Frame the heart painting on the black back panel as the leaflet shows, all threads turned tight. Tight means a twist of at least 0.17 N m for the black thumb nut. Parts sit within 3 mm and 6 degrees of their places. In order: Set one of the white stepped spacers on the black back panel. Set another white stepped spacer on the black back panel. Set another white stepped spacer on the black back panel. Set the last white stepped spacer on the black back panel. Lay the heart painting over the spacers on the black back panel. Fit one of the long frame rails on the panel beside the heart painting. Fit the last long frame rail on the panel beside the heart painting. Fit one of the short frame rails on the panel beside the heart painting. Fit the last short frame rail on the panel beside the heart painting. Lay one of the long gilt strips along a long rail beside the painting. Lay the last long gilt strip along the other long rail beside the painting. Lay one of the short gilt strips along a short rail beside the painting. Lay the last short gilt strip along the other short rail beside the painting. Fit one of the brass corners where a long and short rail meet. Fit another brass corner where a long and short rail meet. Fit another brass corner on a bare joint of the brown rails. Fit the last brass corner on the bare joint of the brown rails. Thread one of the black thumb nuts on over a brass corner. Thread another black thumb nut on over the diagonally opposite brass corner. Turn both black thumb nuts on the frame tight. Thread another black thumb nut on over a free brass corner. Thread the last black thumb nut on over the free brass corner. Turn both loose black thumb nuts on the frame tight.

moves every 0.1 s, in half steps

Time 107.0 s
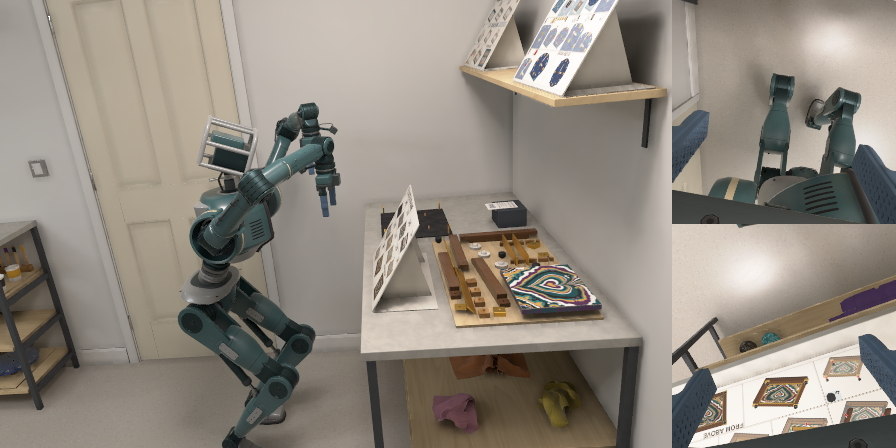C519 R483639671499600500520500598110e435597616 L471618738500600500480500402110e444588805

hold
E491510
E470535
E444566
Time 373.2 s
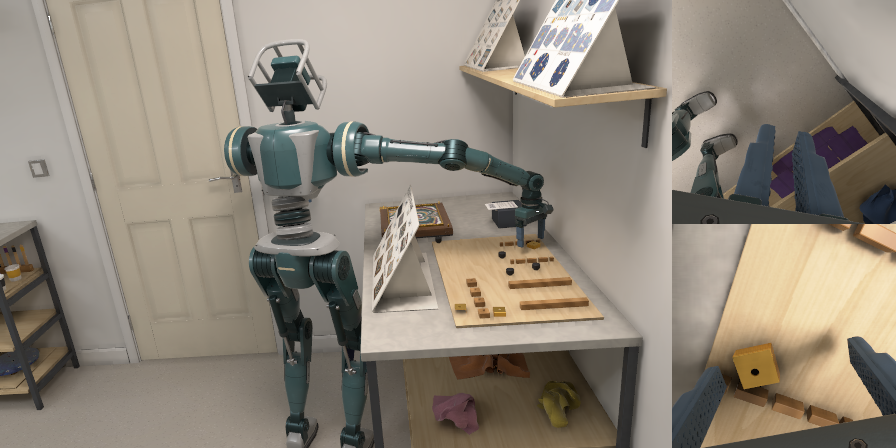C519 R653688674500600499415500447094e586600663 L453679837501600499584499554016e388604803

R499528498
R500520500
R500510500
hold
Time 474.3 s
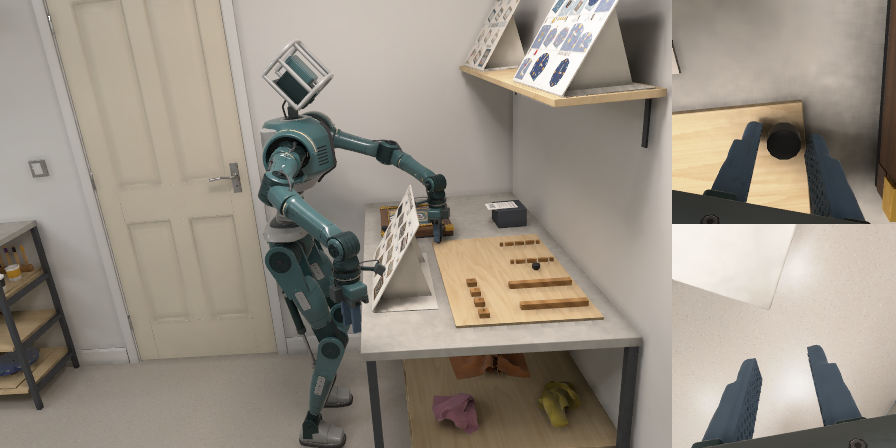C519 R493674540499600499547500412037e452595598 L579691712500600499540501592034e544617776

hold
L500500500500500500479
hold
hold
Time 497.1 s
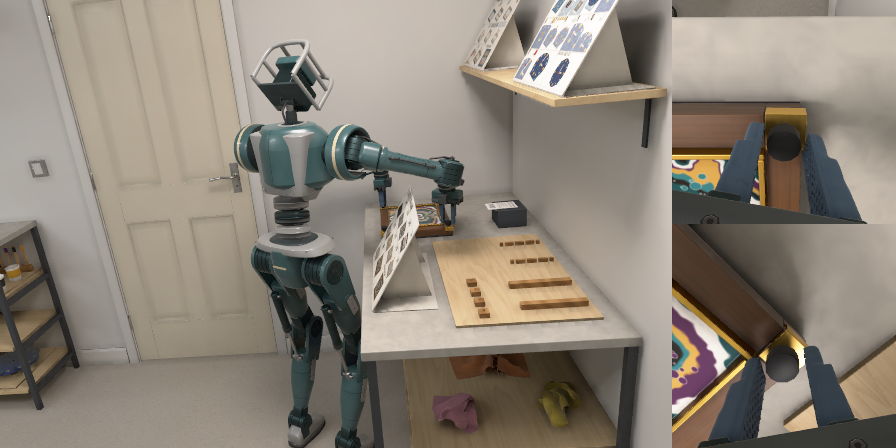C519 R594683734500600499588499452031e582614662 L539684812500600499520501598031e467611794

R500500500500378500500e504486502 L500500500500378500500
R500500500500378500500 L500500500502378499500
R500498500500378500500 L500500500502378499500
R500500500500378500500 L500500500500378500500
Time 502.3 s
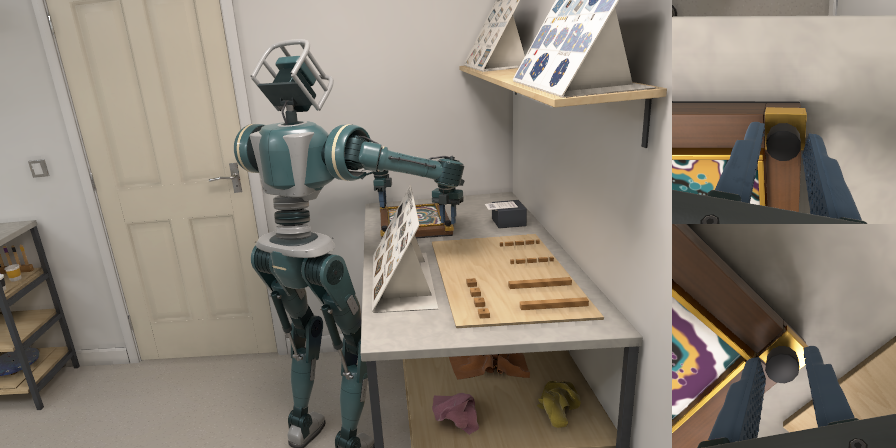C519 R595684734500600499588499452031e582614663 L539684812500600499520501598031e467611794

R500500500500378500500 L500500500500378500500
R500500500500378500500 L500500500500378500500
R500500500500376500500 L500500500501378502500
R500500500500378500500 L500500500501378502500
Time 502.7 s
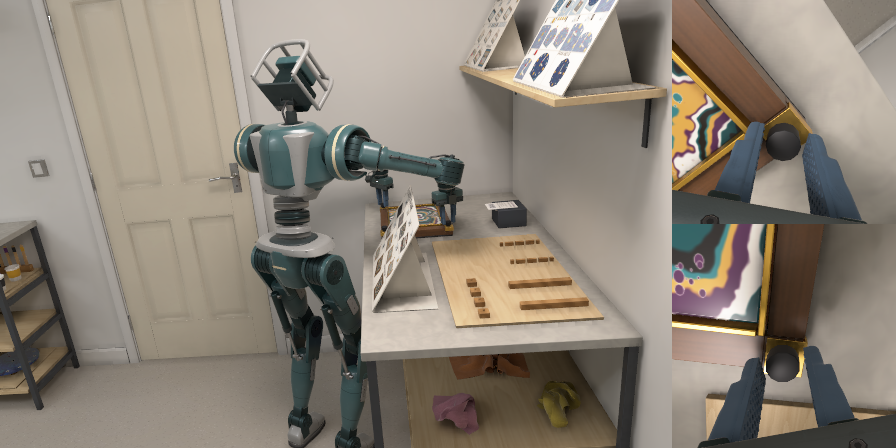C519 R595684734501600499592500538031e582612663 L539684812500600499436501577031e467612794

R500500500500378500500 L502500499500376500500e498510497
R500500500500378500500 L500500500500378500500
R500498500498376501500e503488500 L500502500500378500500
R500500500498376501500 L500500500500378500500
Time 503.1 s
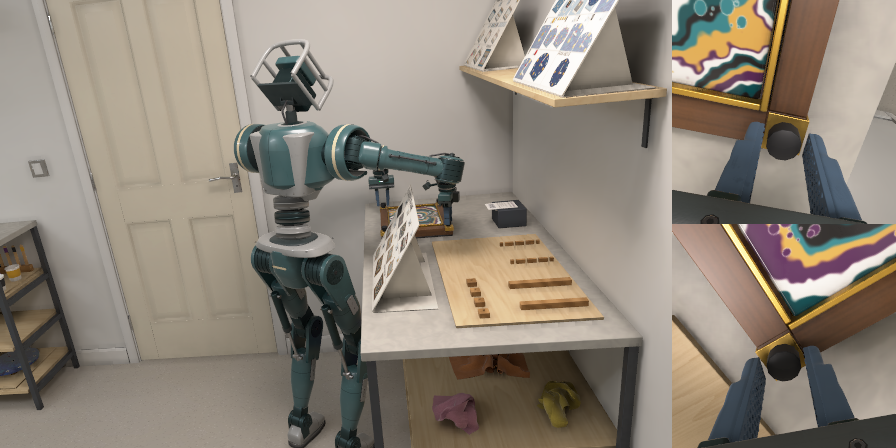C519 R594683734500600499528501596031e583611663 L539684812500600499400500498031e467613794

R500500500500376500500 L500500500500376500500
R500500500500378500500 L498500501500376500500
R500500500500378500500 L500500500500378500500
R501500502500378500500 L500500500500378500500
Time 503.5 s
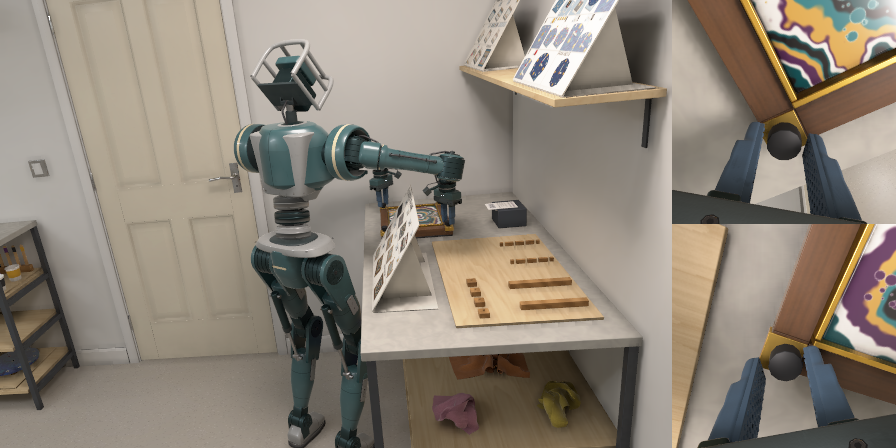C519 R594683734500600499442501582031e583610663 L539684812501600499439500421031e467614794

R501500502500386500500 L500500500500386500500
R500500500500426500500 L500500500500426500500
hold
hold
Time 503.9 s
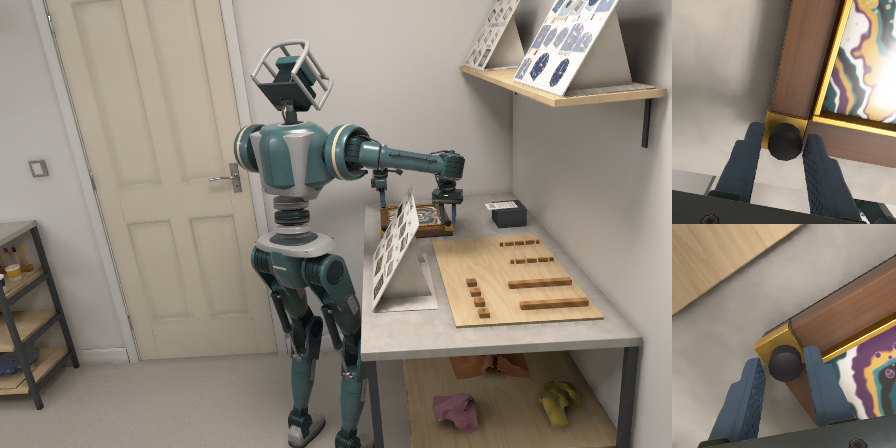C519 R594684734500600499408500539031e583609663 L539684813501600500490500401031e467614794

L500500500500500500500
hold
hold
R500500500500530500482 L500500500500530500482
R500500500500564500500 L500500500500564500500
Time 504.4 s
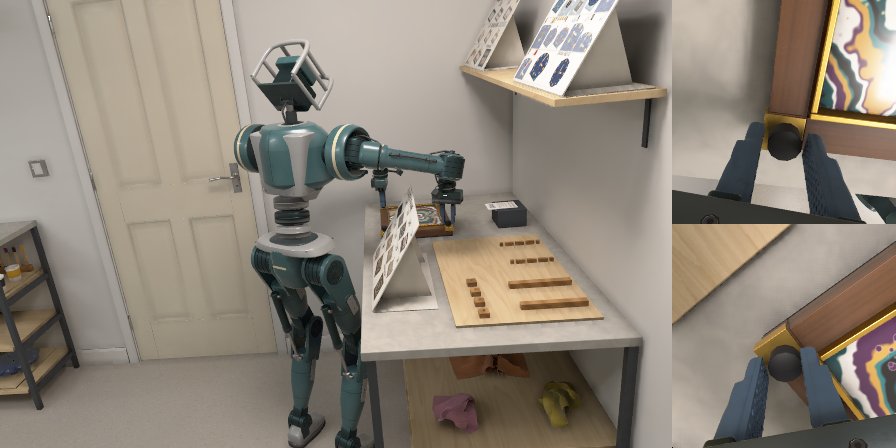C519 R594683734500600499415500552024e583609663 L539684812501600499476500403026e467614794

R500502500500594500500e501496502 L500500500500594500500
R502502499500612500500 L500500500500612500500
R502502499500620500500 L500500500500620500500
R502502499500622500500 L500500500500622500500
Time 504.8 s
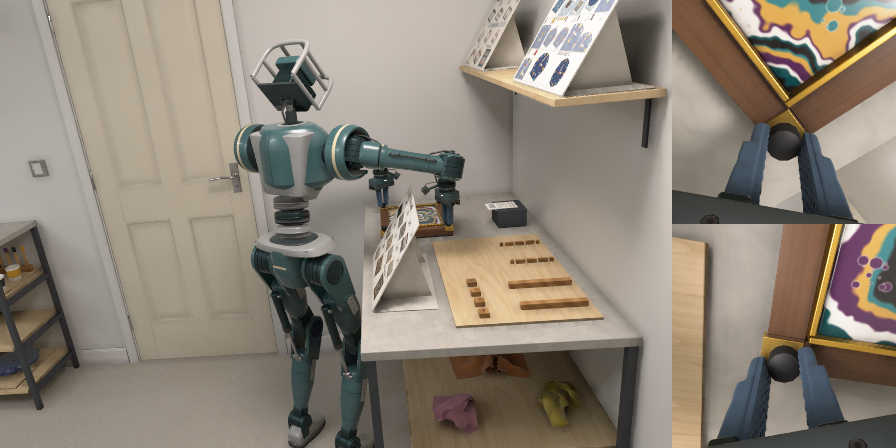C519 R594684734500600499479501598023e583609663 L539684812501600499413500451024e467614794

R502502499500624500500 L500500500500624500500
R502502499500624500500 L500500500502624499500
R502502499500622500500 L500500500502622499500
R502502499500622500500 L500500500500622500500
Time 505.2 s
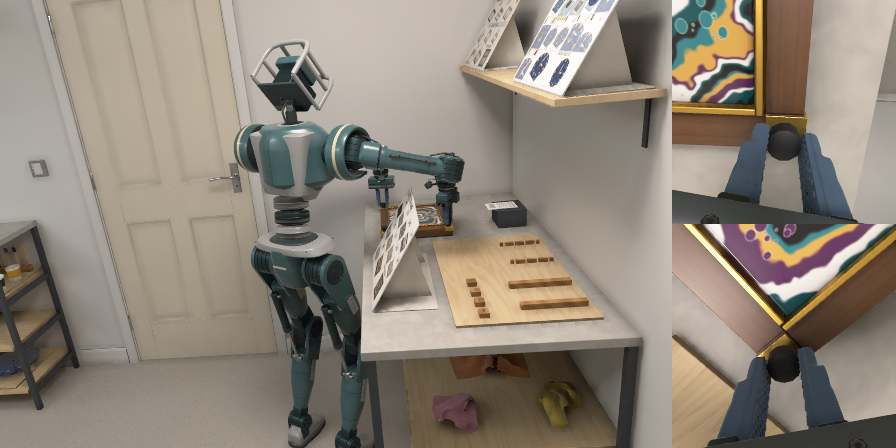C519 R594684734500600499563500577023e583611663 L539684812501600499407501537024e467613794

R502502499500624500500 L500500500500624500500
R502502499500622500500 L500500500500622500500
R502502499500624500500 L500500500500624500500
R502502499500624500500 L500500500500624500500
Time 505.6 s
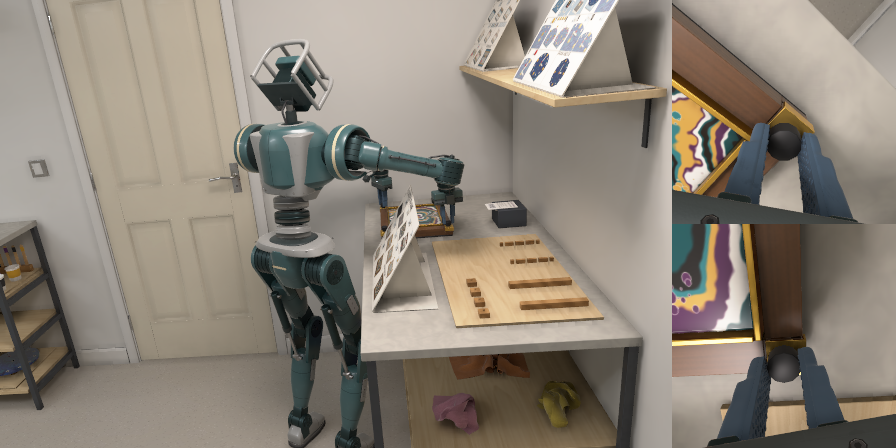C519 R594684734501600499600499499023e582613663 L539684812501600499471501596024e467612794

R500502497501624502500e500502500 L500500500500624500500
R500502497501622502500 L500500500500622500500
R502502499500622500500 L500500500500622500500
R500502500500624500500 L500500500500624500500
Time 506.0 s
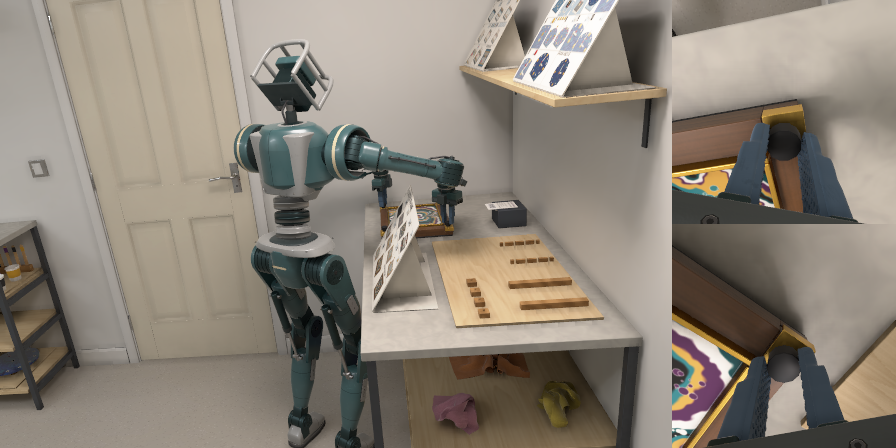C519 R594684734501600499562499421023e582614662 L539684812500600499557500582024e467612794

R500502500501624502500 L500500500500624500500
R500502500501624502500 L500500500500624500500
R500502500501622502500 L500500500500622500500
R500502500500624500500 L500500500500624500500
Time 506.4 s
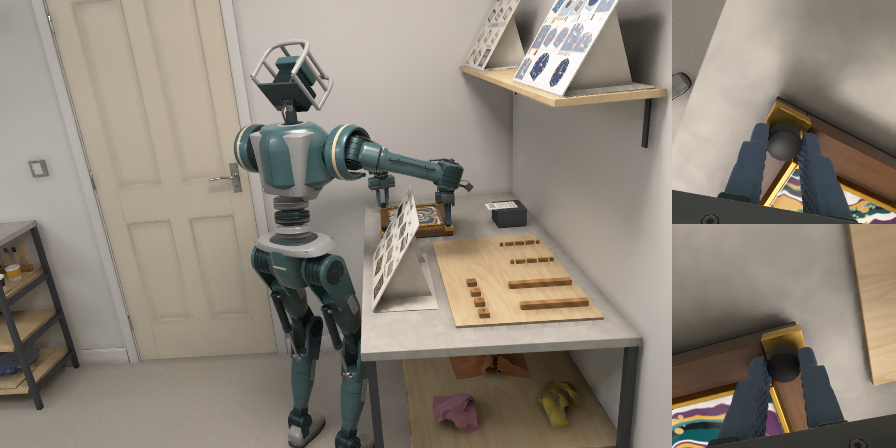C519 R594684734500600499477499403023e581616662 L539684812500600500600500507024e467611794

R500502500500624500500 L500500500500624500500
R500502500500622500500e499502498 L500500500500624500500
R502502499500622500500 L500500500500624500500
R502502499500610500510 L500500500500610500510
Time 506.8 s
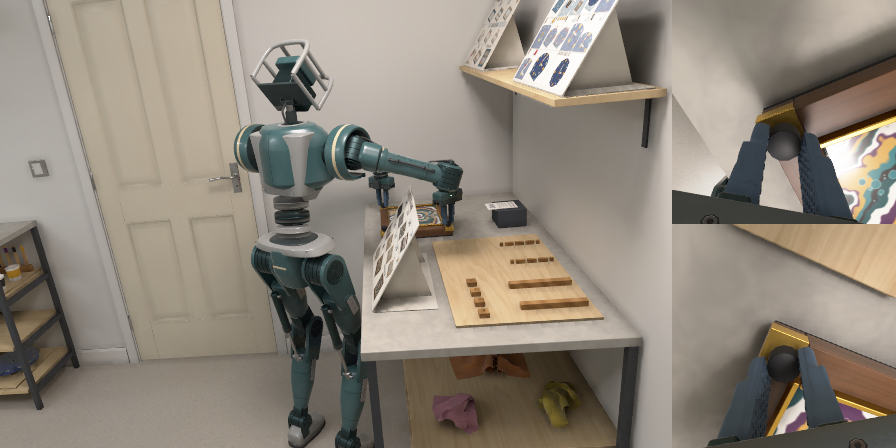C519 R594684734500600499410499456023e581617662 L539684812501600500568499427024e467611794

R502502499500544500508 L500500500500544500507
R500502500500468500500 L500500500500468500500
R498498501500414500500 L500500500500412500500
R498498501500388500500 L500500500500388500500
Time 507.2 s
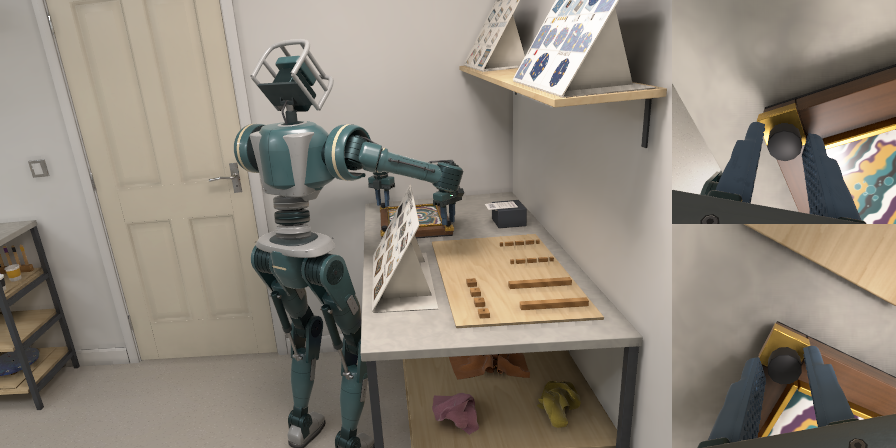C519 R594684734500600499425499434031e581617662 L539684812500600500586500449031e467611794

R498500501500378500500 L500500500500378500500
R500500500500376500500 L500500500500378500500
R500500500500376500500 L500500500500376500500
R500500500501378502500 L500500500500376500500
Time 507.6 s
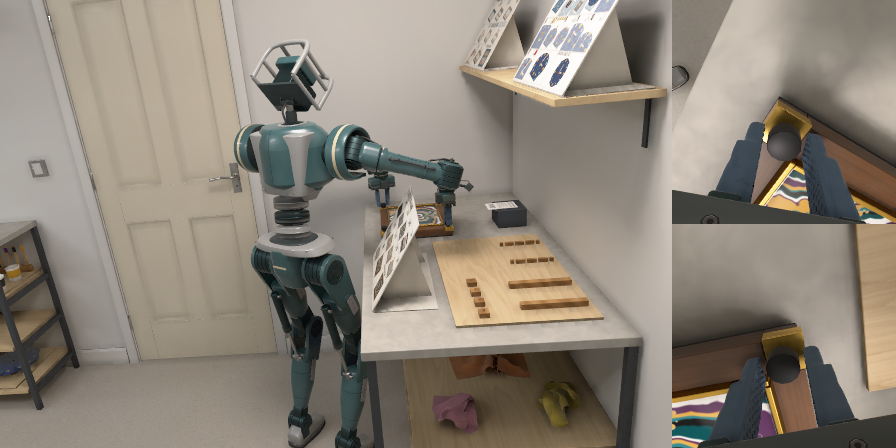C519 R594684734500600499506499400031e581616662 L539684812500600499594500535031e468611794

R500500500501378502500 L500500500500378500500
R500500500500378500500 L500500500500378500500
R500500500502376499500 L500500500502376499500
R500500500500378500500 L500500500502378499500
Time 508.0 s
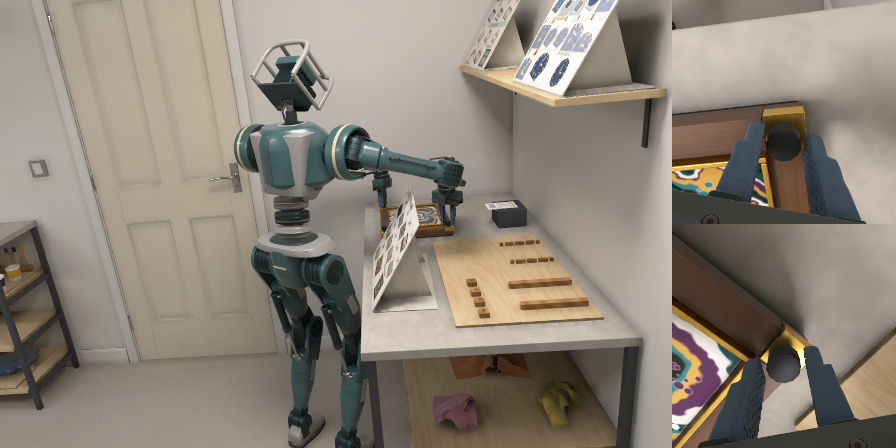C519 R594684734500600499582500442031e582614662 L539684812501600500531500595031e467611794

R502498499500378500500e504486502 L500500500500378500500
R500500500500378500500 L500500500500378500500
R500500500500376500500 L500500500500376500500
R500500500500376500500 L500500500500376500500
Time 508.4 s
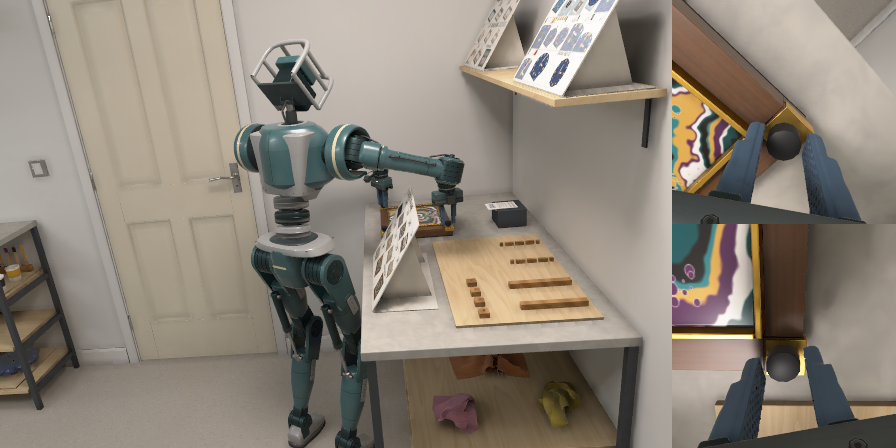C519 R594684734500600499596500528031e582612663 L539684812501600500445501583031e467612794

R500500500500376500500 L500500500500378500500
R500500500500378500500 L500502497500378500500e499510498
R501500502500378500500 L500500500500376500500
R500500500500378500500 L500500500500378500500
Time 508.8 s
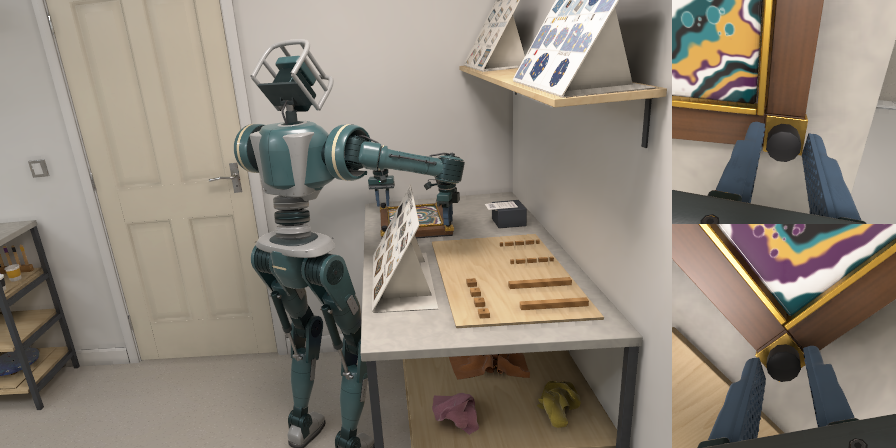C519 R594684734500600499539501592031e583611663 L539684812501600499400501509031e467613794

R500500500500378500500 L501500502500378500500
R500500500500376500500 L500502500500376500500
R500500500500378500500 L500500500500378500500
R500500500498378501500 L500500500500378500500
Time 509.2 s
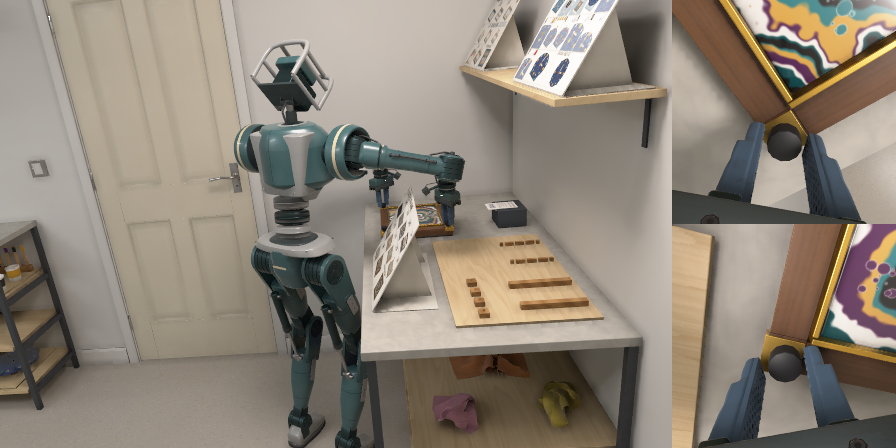C519 R594684734500600499452501588031e583610663 L539684812501600499431500428031e467614794

R500500500498378501500 L500500500500378500500
R500500500500390500482e504488505 L500500500500390500483
R500500500500456500500 L499500498500456500500
R501498502500532500500 L499500498500532500500
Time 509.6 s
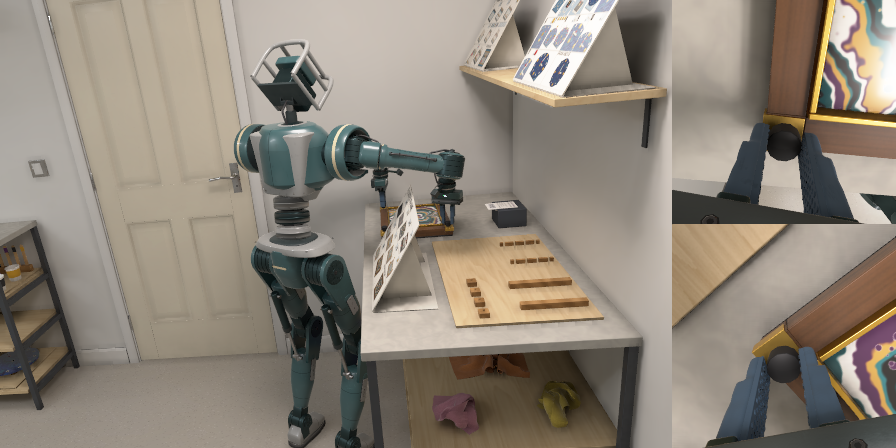C519 R594684734500600499415500553024e583609664 L539684812501600500475500403024e467614794

R502500499500588500500 L500500500500588500500
R502500499500612500500 L500500500500614500500
R502500499500622500500 L500500500500622500500
R502500499500624500500 L500500500500622500500
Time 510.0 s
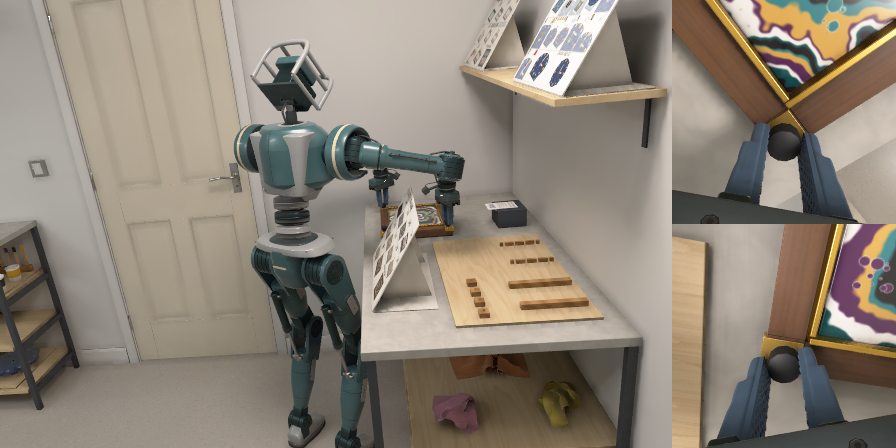C519 R594684734500600499478501598023e583610663 L539684812501600499413501451024e467613794

R502500499500624500500 L500500500500624500500
R502500499500624500500 L500500500500624500500
R502500499500624500500 L500500500500622500500
R502500499500624500500 L500500500500622500500
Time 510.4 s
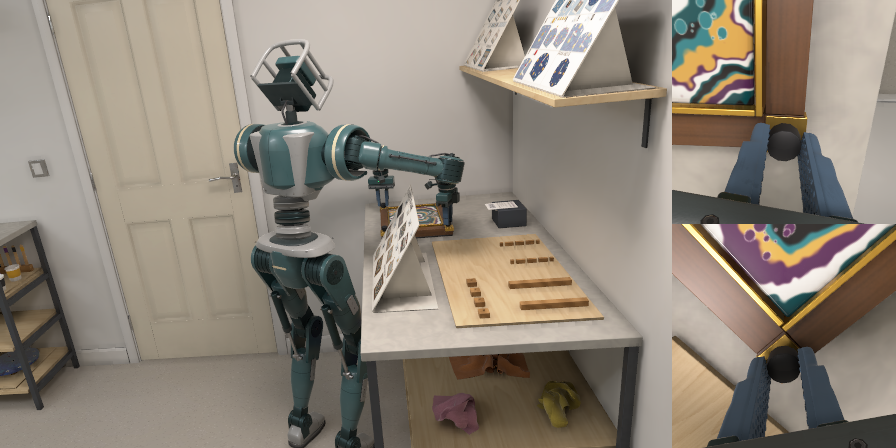C519 R594684734500600499563501577023e583611663 L539684812501600499407501537024e467613794

R502500499500622500500 L500500500500622500500
R502500499500618500500 L500500500500620500500
R502500499500590500500e500498500 L500500500502592499500
R502500499500560500500 L500500500502560499500
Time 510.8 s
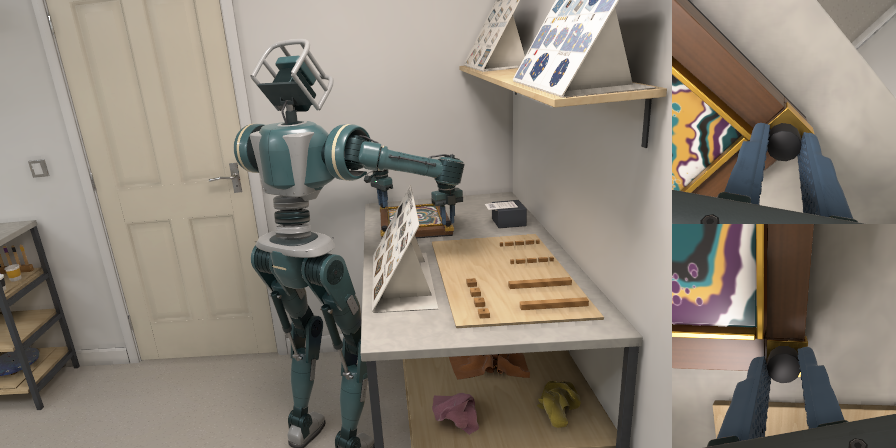C519 R594684734500600499599500515023e582612663 L539684812501600499457501590024e467612794

R502500499500544500500 L500500500500544500500
R500500497500542500500 L500500500500540500500
R500500497500542500500 L500500500500540500500
R500500497498540501500 L500500500500542500500
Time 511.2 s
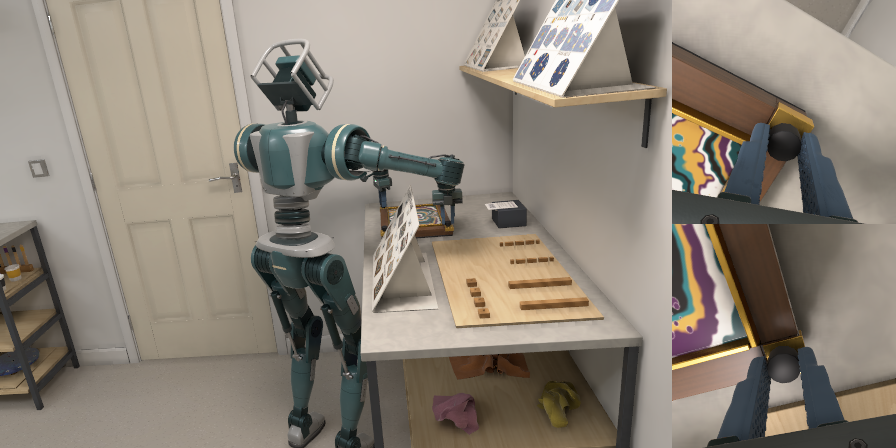C519 R594684734500600499599500484023e582613662 L539684812501600499485501599024e467612794

R502500499498540501500 L500500500500542500500
R502500499500540500500 L500500500500540500500
R500500497500540500500 L500500500500540500500
R500500497500542500500 L500500500500540500500
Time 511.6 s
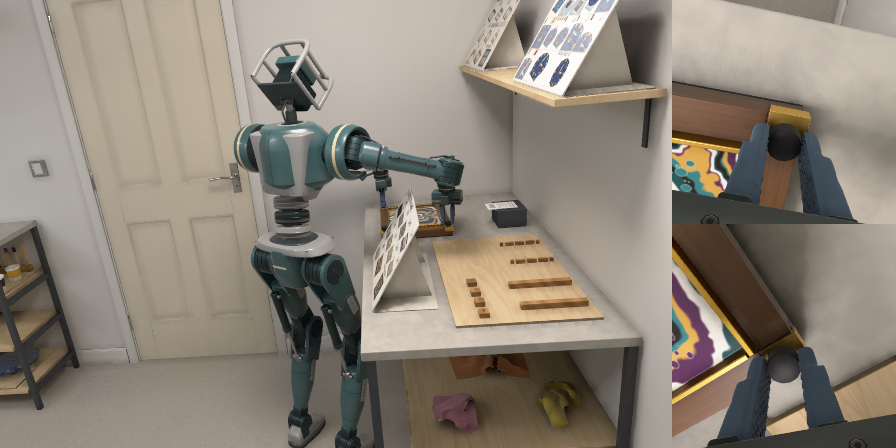C519 R594684734500600499590500456023e582613662 L539684812501600499515501599024e467612794

R500500497500542500500 L500500500500540500500
R500500497500540500500 L500500500500542500500
R502500499500540500500 L500500500500542500500
R502500499498540501500 L500500500500540500500
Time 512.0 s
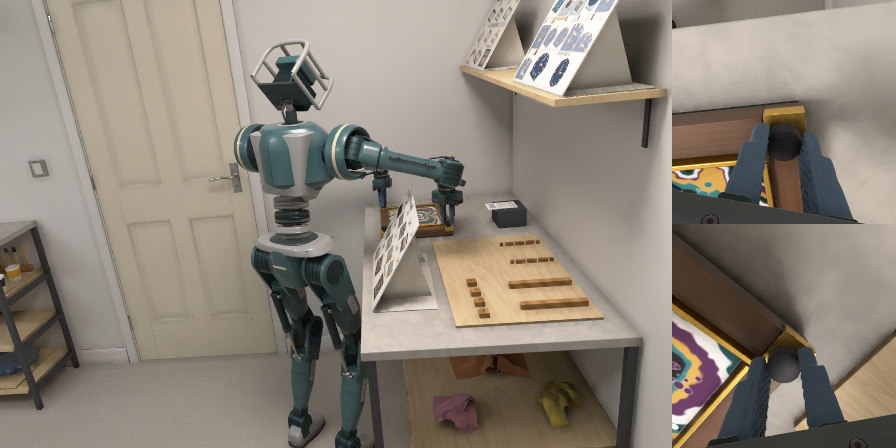C519 R594684734500600499573499431023e582614662 L539684812501600499544500590024e467612794

R502500499500540500500 L500500500500540500500
R500500497500542500500 L500500500500540500500
R502500499500542500500 L500500500500540500500
R500500500500542500500 L500500500500542500500
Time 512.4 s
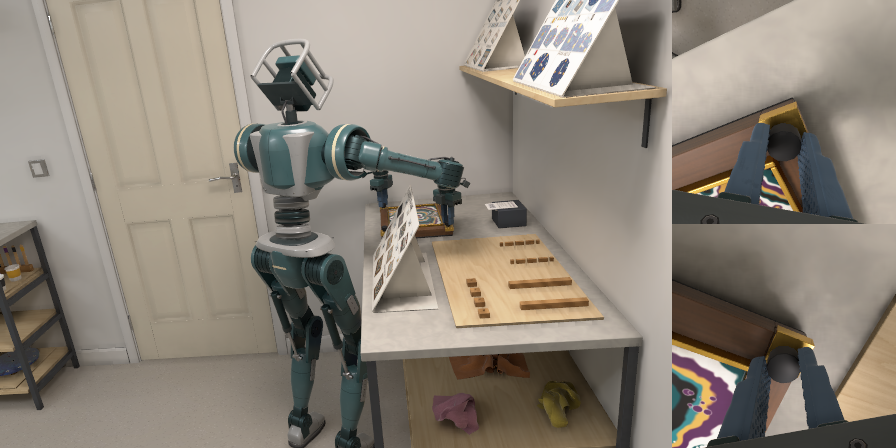C519 R594684734500600499549499413023e582615662 L539684812501600499568500573024e467611794

R500500500500540500500 L500500500500542500500
R500500500500486500500 L500500500500486500500
hold
hold
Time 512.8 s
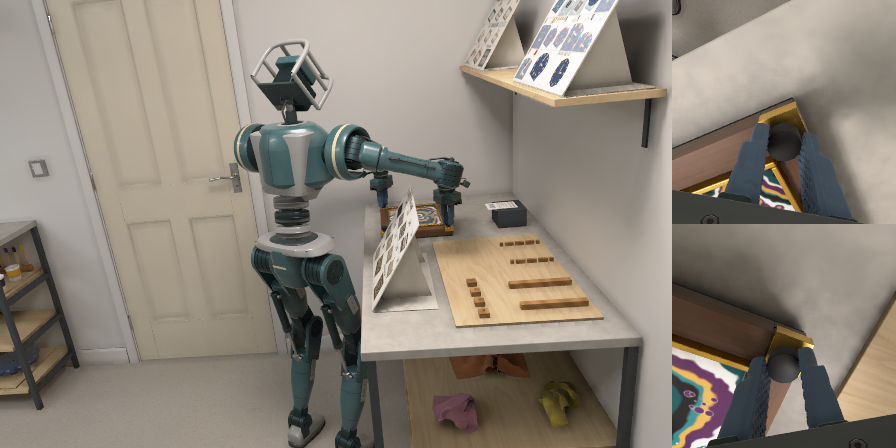C519 R594684734500600499551499414023e582615662 L539684812501600499567500575024e467611794

hold
hold
R500500500500520500500 L500500500500522500500
R501500502500540500500 L500500500500546500500
R501500502500550500500 L500500500500556500500
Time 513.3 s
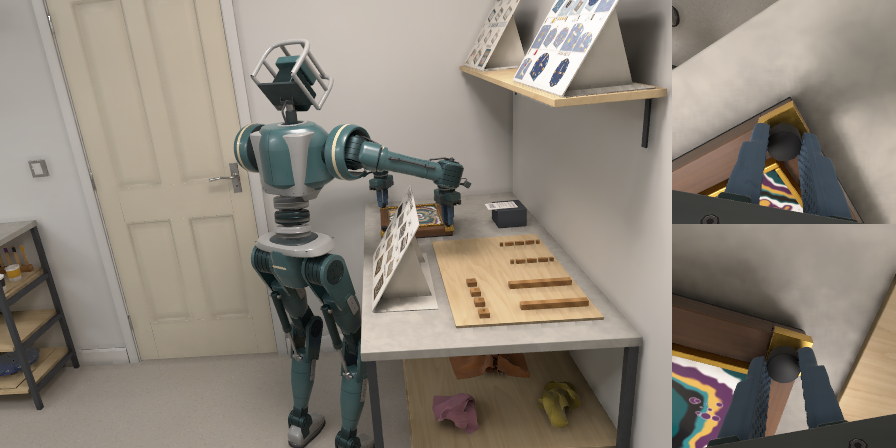C519 R594684734500600499539499408023e581615662 L539684812501600499577500564024e467611794

R501500502500550500500 L500500500500558500500
R501500502500548500500 L500500500500556500500
R501500502500544500500 L500500500500550500500
R501500502500530500500 L500500500500530500500
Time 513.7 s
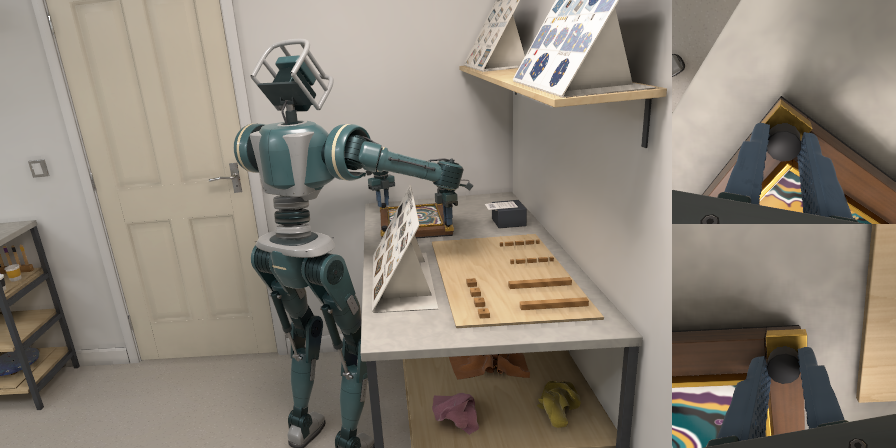C519 R594684734500600499507499400023e581616662 L539684812501600499595500530024e468611794

L500500500500512500500
hold
hold
R501500502500502500511 L500500500500502500511
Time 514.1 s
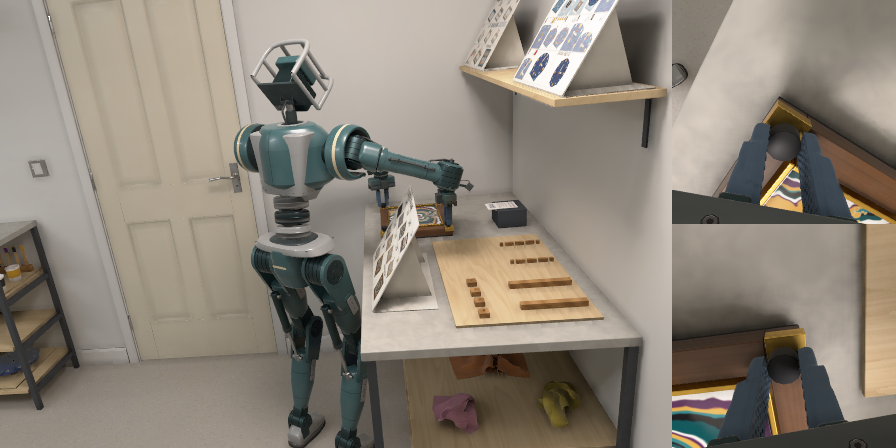C519 R595684734500600499502499400023e581616662 L539684812501600499596500526023e468611794

hold
hold
hold
hold
hold
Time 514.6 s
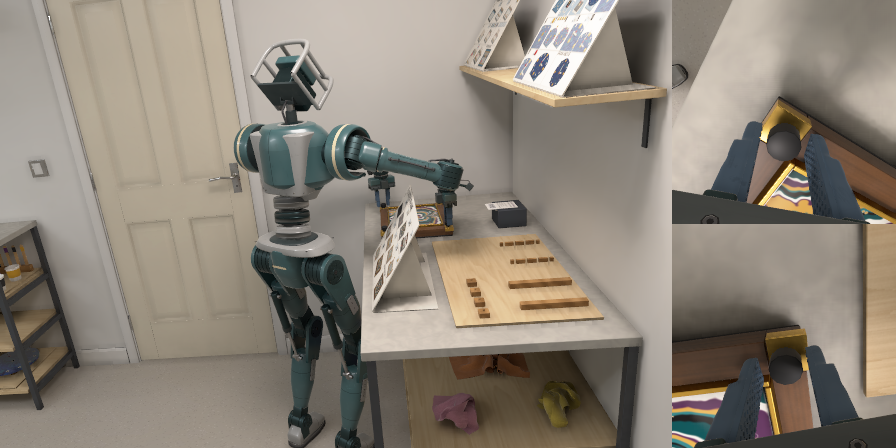C519 R595684734500600499502499400034e581616663 L539684812501600499597500526034e467611794

R492482496 L493480500
R480462490 L480460500
R457446480 L454444502
R436442471 L428442501
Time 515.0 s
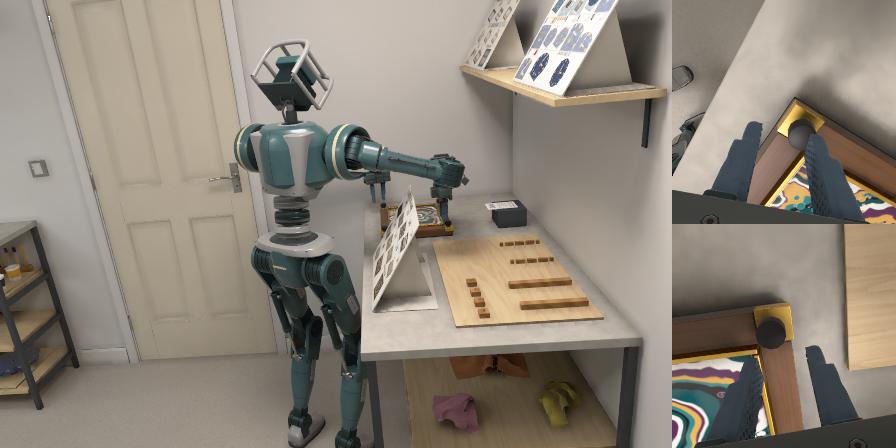C519 R588676731500600499502499400034e582613659 L532675813501600500597499525034e460607801

R424446465 L413444501
R422456463 L413454501
R436470468 L428468501
R456482478 L450480500
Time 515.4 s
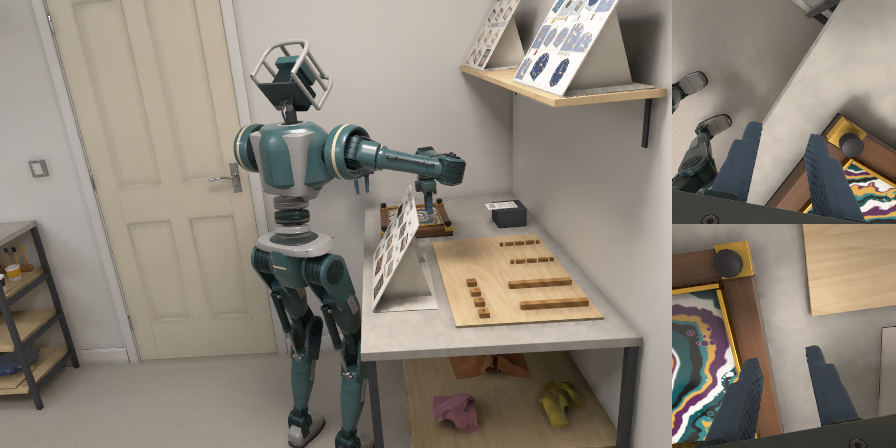C519 R574667725501600499502499400034e581609651 L516667813501600500597499525034e441602812

R477492490 L474492499
hold
L500500500
hold
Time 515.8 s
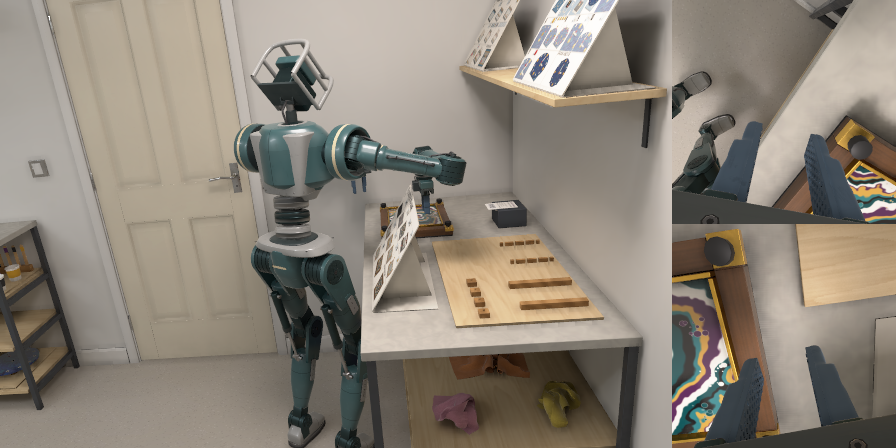C519 R572667724500600499502499400034e581609651 L514666813500600499597500525034e438601813

R500500500
hold
hold
hold
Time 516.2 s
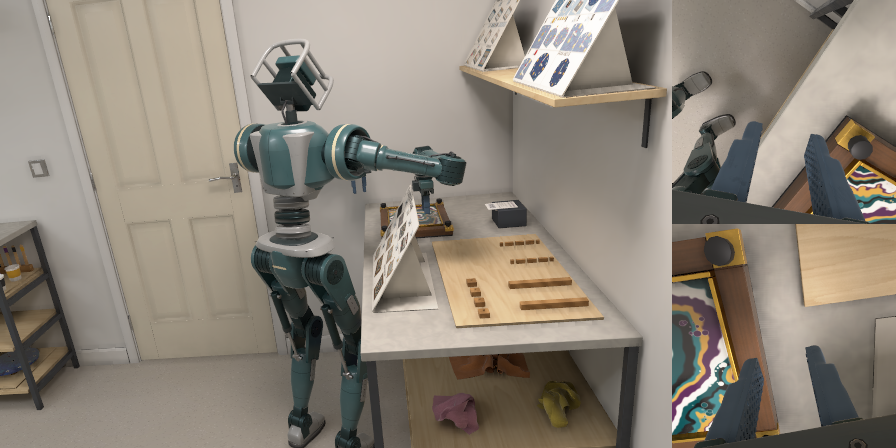C519 R572667724500600499502499400034e581609651 L514666813500600499597500525034e438601813

hold
hold
hold
hold
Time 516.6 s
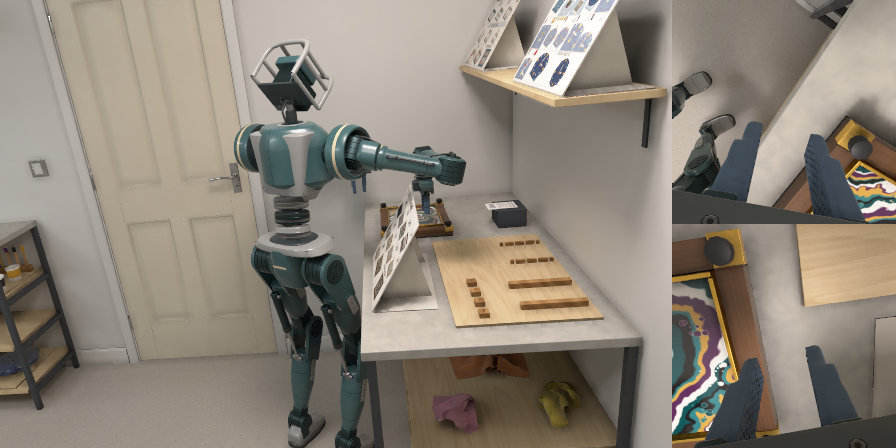C519 R572667724500600499502499400034e581609651 L514666813500600499597500525034e438601813

done
